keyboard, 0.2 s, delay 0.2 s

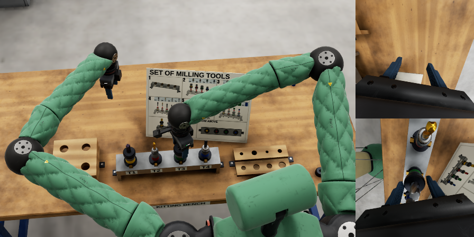R 7 1474 894, 0 100 0, -47 0 88, 59. L -269 1474 1177, 0 100 0, 18 0 98, 65. Base. Camera 2426, 0 82 57, 100 0 0

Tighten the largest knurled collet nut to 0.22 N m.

R> r1 q24
